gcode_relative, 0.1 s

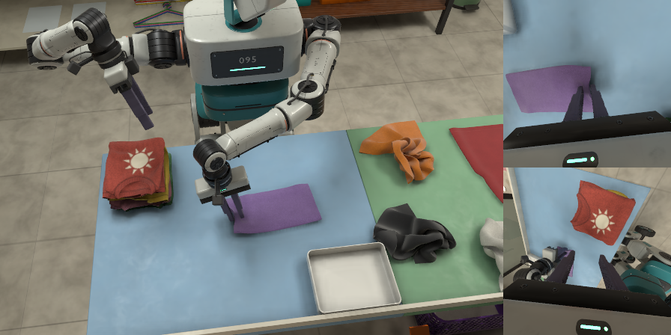R 320 -280 241, 25 30 -92, -95 -9 -29, 60. L 500 -81 16, 4 19 -98, 10 -98 -19, 18. Base. Camera 1165 -114 1115, -60 7 -80, 13 99 -1

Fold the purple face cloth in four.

T2 G91 G1 X-0.2 Y1.1 Z0.2 A0.2 B0.0 C0.0 S12.5
